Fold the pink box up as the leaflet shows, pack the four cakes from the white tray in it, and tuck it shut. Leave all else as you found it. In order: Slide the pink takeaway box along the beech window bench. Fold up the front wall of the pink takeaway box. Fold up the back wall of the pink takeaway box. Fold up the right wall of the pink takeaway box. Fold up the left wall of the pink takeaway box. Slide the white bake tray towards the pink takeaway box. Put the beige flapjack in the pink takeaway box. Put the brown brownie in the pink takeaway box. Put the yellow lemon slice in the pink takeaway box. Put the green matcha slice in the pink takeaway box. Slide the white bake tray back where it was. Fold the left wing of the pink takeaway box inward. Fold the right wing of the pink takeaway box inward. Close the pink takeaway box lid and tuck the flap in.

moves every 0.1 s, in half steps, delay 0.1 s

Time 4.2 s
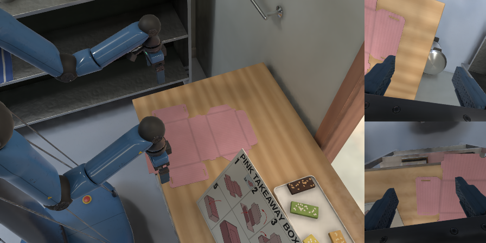C556 R471767385500600500458500591094e403734350 L464762486500600500459500591094e391724459

hold
B503502499
B509507498
B517514496
B523519495
B527522495
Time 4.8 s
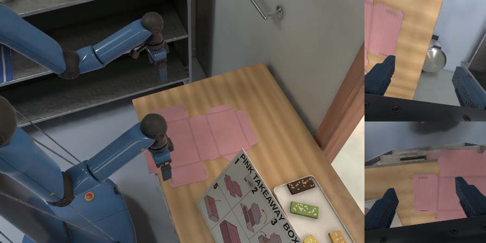C556 R473767389501600501459500591094e405734354 L468761489500600501459500591094e394724463

B527522495
B523518495
B516512496
B507506498
hold
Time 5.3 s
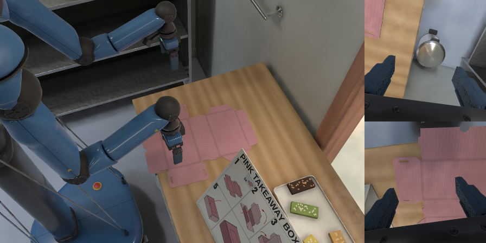C556 R481768403500600500461500592094e412734368 L477763503500600500461500592094e403724477

L495494493 B500500500
B502501500
B503502499
B503503499
B504503499
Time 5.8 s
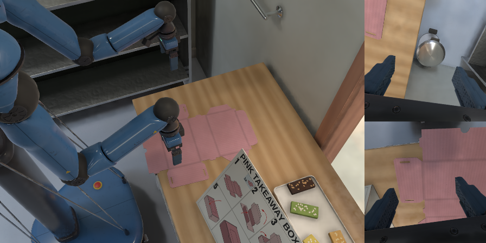C556 R481767402500600500461500592094e412734369 L477762503500600500461500592094e404724478

B505503499
B505504499
B505505499
B505505499
B506505499
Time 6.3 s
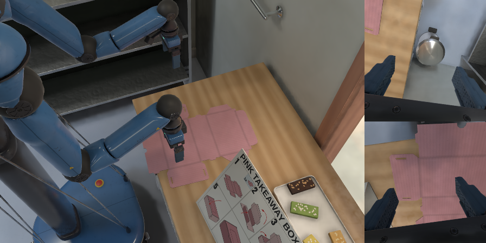C556 R482767405500600500461500592094e414734372 L479762505500600500461500592094e406724481

B507505498
B508506498
B508506498
B508506498
B508506499
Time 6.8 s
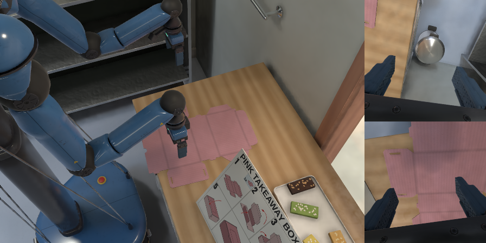C556 R485768408500600500462500592094e416734376 L483762509500600500462500593094e408724485

B508507499
B508507498
B508507498
B508507498
B508507498
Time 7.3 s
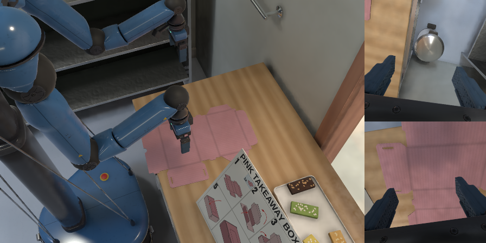C556 R488767413500600500463500593094e419734381 L486762514500600500463500593094e412724490

B508506498
B508506499
B507506499
B507505498
B507505498
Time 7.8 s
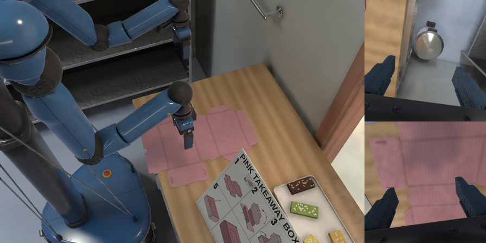C556 R490768417500600500463500593094e421734385 L489762518500600500463500593094e415724495

B506505499
B505505499
B505504499
B505504499
B504503499
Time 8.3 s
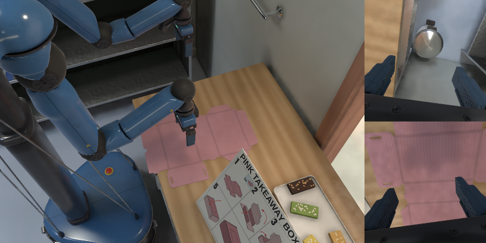C556 R492767420500600500464500593094e423734389 L492762521500600500464500593094e417724498

B503502499
B502502499
hold
B501501500
hold
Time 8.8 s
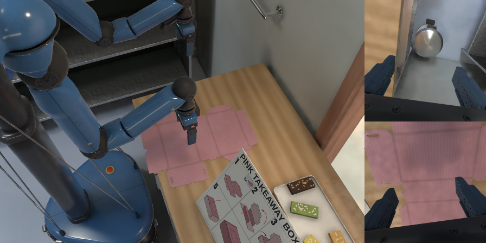C556 R493768421500600500464500593094e424734390 L493762522500600500464500593094e418724500

hold
hold
hold
hold
hold
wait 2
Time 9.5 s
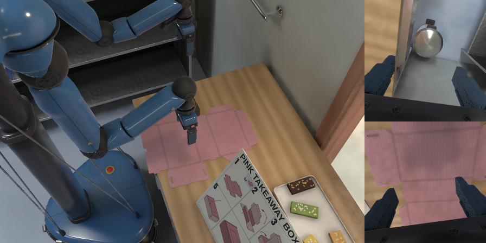C556 R493767421500600500464500593094e424734391 L493762522500600500464500593094e419724500

hold
hold
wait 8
R486510487500512500500 L500512458500502500461
R472520474498526499500 L499524416
R467522467497530501500 L497526402500504500500
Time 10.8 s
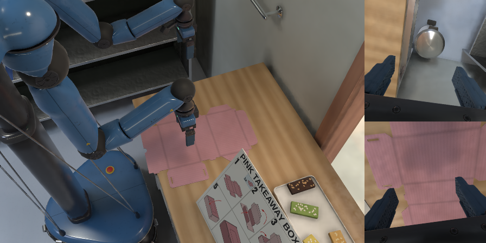C556 R491769420500600500470500595094e422734390 L493764516500600500465500594094e418724499

R469522468498530499500 L497524402500504500500
R470524469498530499500 L497528402500504500500
R471524471497530501500 L498530404
R471524473497528501500 L500530405498504499500
R471526473498528499500 L500530405498504499500
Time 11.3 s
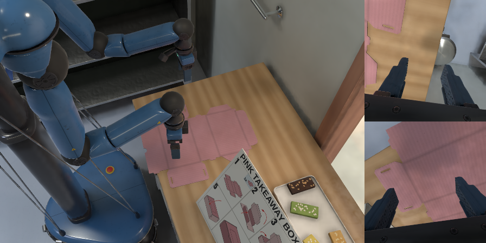C556 R483776411500600498499502600094e411734385 L492772489500600501468499595055e414727489

R472526474498530499500 L498530404498504499500
R474526475499530502500 L498530404500504500500
R474526475499528502500 L500532405500504500500
R476528476498528499500 L499534407498504499500
R481530480498530499500 L498538409498506499500
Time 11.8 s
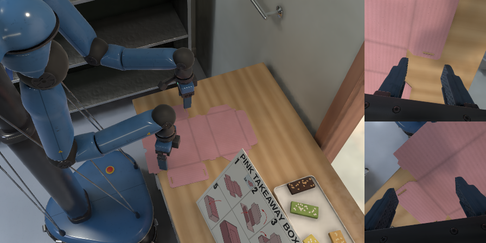C556 R475783404498600497526504596094e401733383 L492781462500600501471499596055e414727480

R483530483497530501500 L500540414
R487526490497522501500 L502538435498504499500
R494522495498516499500 L500534458498504499500
L499520482
R500502500500502500500 L499506497
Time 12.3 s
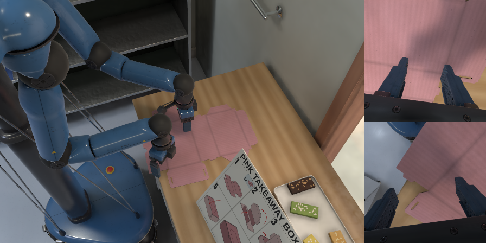C556 R472790401498600495547505588094e397732382 L492791444500600500475500597055e417724473

hold
hold
R500516500 L500514500
R500530500 L500530500499502502500
R498530499 L500532500
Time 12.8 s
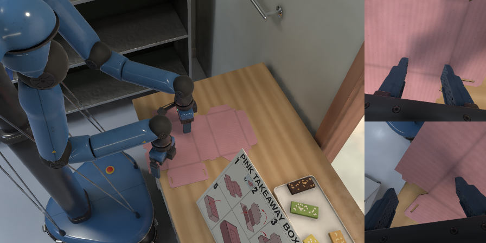C556 R472793401497600495547505588094e397732382 L492794444500600500475500597055e417724473

R500522500 L500524500500500500500
R499512502 L500512500
hold
hold
R505510509499498502500 L502514510499498502500
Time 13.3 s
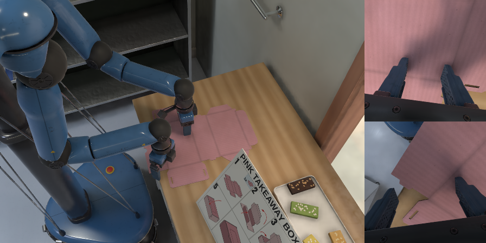C556 R472796401499600496547504588094e397732382 L492796444500600500476500597055e419723472

R509512518499496502500 L504516520500496500500
R516512527499494502500 L508516530500494500500
R522512534498494504500 L510518540499492502500
R524512538497494503500 L511518543499492502500
R525512536495494502500 L511518547502494501500
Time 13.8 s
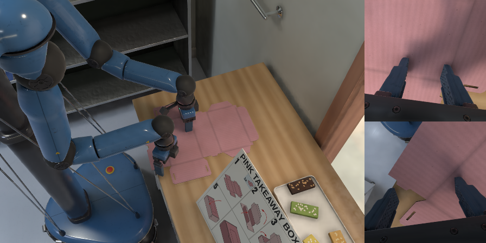C556 R475796406499600497544503590092e400733382 L494796449500600500472500596053e420723474

R522512534497492503500 L510518544500494500500
R522512534497492503500 L510518544499492502500
R522512534497494503500 L510518544501492503500
R523512535495494502500 L512518545500494500500
R523512535495494502500 L509518546500494500500
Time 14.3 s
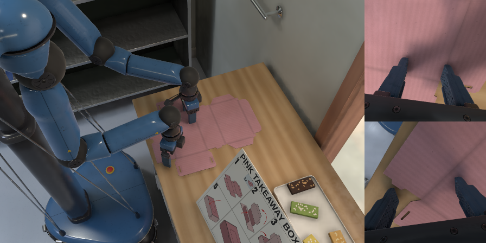C556 R480796415499600497537503593093e409734384 L496796459500600500466500594055e421723477

R525512536495494502500 L510518544500494500500
R525512536497494503500 L510518544500492500500
R523512535497494503500 L511518543499492502500
R524512533495496502500 L510518544499494502500
R524512533495496502500 L510518544500494500500
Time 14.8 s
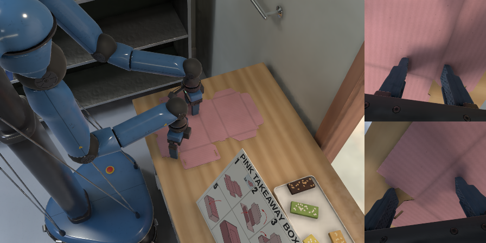C556 R486796424499600498532502595093e416734387 L499796469500600500460500592054e422722481

R523510535495494502500 L510518544500494500500
R523510535495494502500 L511518543500494500500
R525512536495494502500 L511518543499494502500
R524512533495494502500 L511518543500494500500
R524512533495494502500 L513518543500494500500
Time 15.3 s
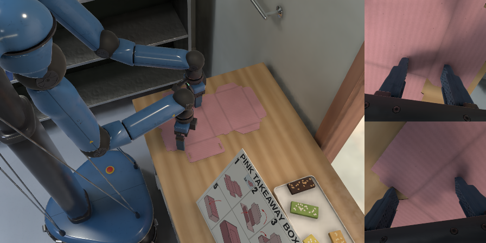C556 R492796433499600497526503596093e424734392 L502796478500600500455500589054e424721484

R523512535495494502500 L511518543499494502500
R522512532496494500500 L510518540501494503500
R520510529497496501500 L510518535500494500500
R512494517 L506518525
R502480505
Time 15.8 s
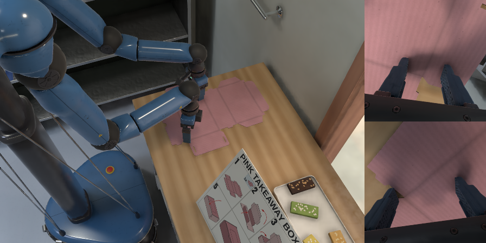C556 R496796440499600497521503598094e431733397 L504796487500600500450500587054e427720487

R471480491498502499500
R435490474500506500500
R419498467502508501500
R418502467503506499500
R422506468503506499500
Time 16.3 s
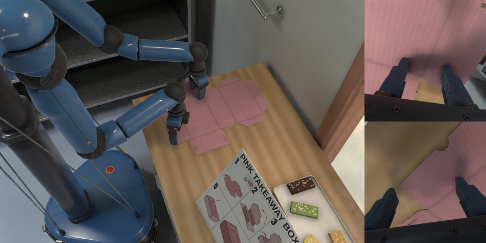C556 R482793435500600497525503597094e421734391 L505796487500600500450500587054e427720488

R425508472502506501500
R440512477502506501500
R461516484
R481512493
hold
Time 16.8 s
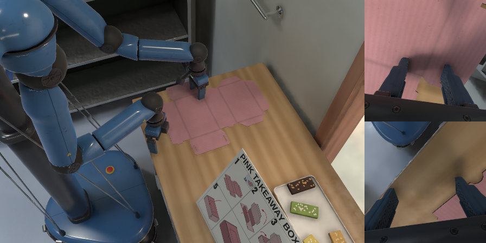C556 R465795428500600499529501596094e405733378 L505796487500600500450500587054e427720488

hold
hold
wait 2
R505502503
hold
R505502504
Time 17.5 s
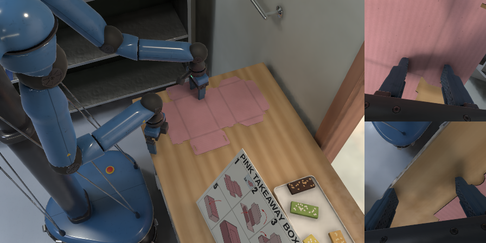C556 R465795428500600499529501596094e405733377 L505796487500600500450500587054e427720488

hold
hold
R504506491500510500500
R508512484499518502500 L496516505
R511510490499512502500
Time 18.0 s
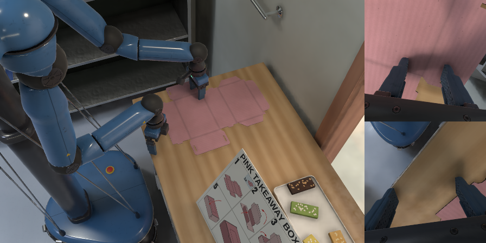C556 R466796427500600499534501594094e404733377 L505796487500600500450500587054e427720488

R513504500
R512500503
R509498504
R508490506 L497516503
R508478506
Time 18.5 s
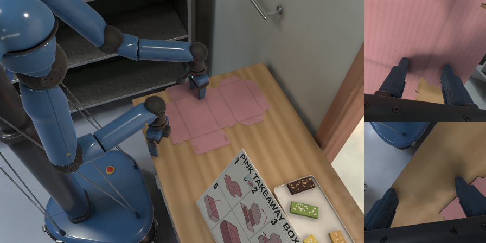C556 R467797426499600499537502593093e405733379 L505796488500600500450500587054e427720488

R510470507
R516464508
R522460510
R522464510
R501486503
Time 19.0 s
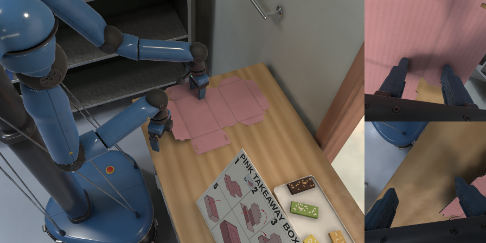C556 R470788427499600498537502593093e407734380 L505796488500600500450500586054e427720488

R478512496
R475534493
R486544496
R500536500
R509524504
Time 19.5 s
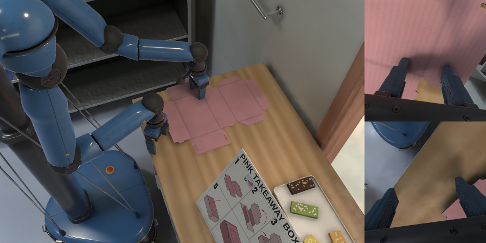C556 R466794426499600499537501593094e404733378 L505796488500600500450500586054e427720488

R515512507
R516498508
R518476508
R524456509
R537446515
